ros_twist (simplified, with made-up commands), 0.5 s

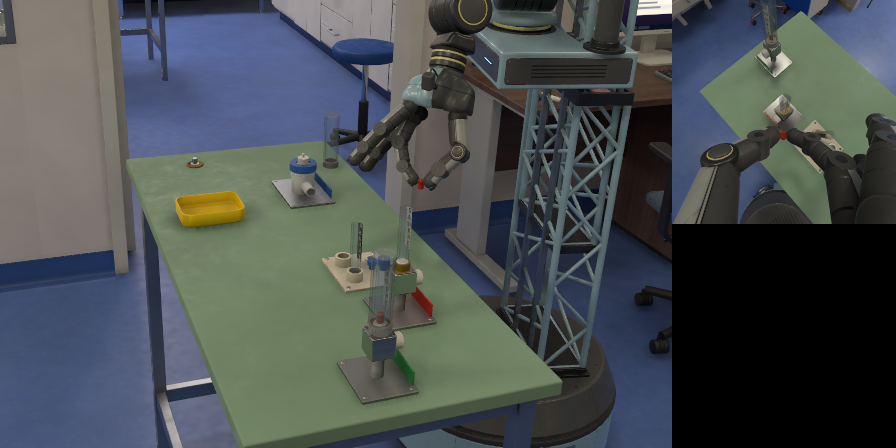R 430 669 231, 25 40 -88, 84 -54 0, 7, tips 0 -17 175, 30 111 168, 0 13 178, -30 110 168. Camera 759 2028 791, -12 -90 -43, -99 12 3

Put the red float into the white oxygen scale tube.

twist: {linear: {x: 0.025, y: 0.040, z: -0.003}, angular: {x: 0.00, y: 0.00, z: 0.00}}
gripper: {position: 0.000}
thumb: {thumb_x: 0.000, thumb_y: 0.000, thumb_z: 0.000}
index: {index_x: 0.000, index_y: 0.000, index_z: 0.000}
middle: {middle_x: 0.000, middle_y: 0.000, middle_z: 0.000}
ring: {ring_x: 0.000, ring_y: 0.000, ring_z: 0.000}
